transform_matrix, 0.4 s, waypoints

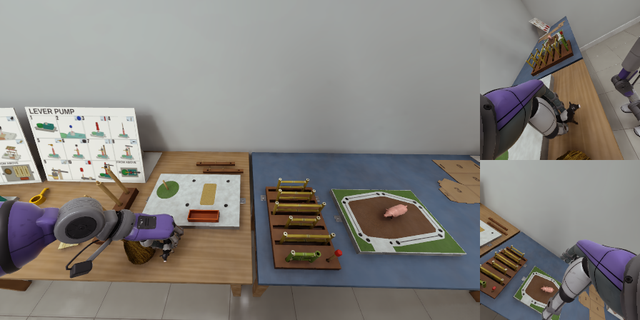R 274 -400 471, 0 0 -100, 100 0 0, 96, tips 15 -12 123, 21 106 124, 4 106 125, -13 107 122. L 315 209 50, 0 1 -100, -31 95 1, 17, tips 14 -28 124, 24 -59 126, 6 -62 125, -10 -40 64. Base. Head 0 45. Camera 156 0 548, 71 0 -70, 0 -100 0
right matrix: 0.000 1.000 0.001 0.274 1.000 0.000 0.003 -0.400 0.003 0.001 -1.000 0.471; gripper: 0.096; thumb: 0.015 -0.012 0.123; index: 0.021 0.106 0.124; middle: 0.004 0.106 0.125; ring: -0.013 0.107 0.122
left matrix: -0.949 -0.315 -0.003 0.315 -0.315 0.949 0.007 0.209 0.000 0.007 -1.000 0.050; gripper: 0.017; thumb: 0.014 -0.028 0.124; index: 0.024 -0.059 0.126; middle: 0.006 -0.062 0.125; ring: -0.010 -0.040 0.064
base: 0.000 0.000 0.000
head: 0.001 0.780

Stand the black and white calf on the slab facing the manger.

right matrix: 0.000 1.000 0.002 0.274 1.000 0.000 0.003 -0.400 0.003 0.002 -1.000 0.471
left matrix: -0.977 -0.213 0.000 0.345 -0.213 0.977 -0.002 0.194 0.001 -0.002 -1.000 0.117; gripper: 0.003; thumb: 0.016 -0.040 0.122; index: 0.023 -0.052 0.124; middle: 0.006 -0.057 0.124; ring: -0.010 -0.040 0.059
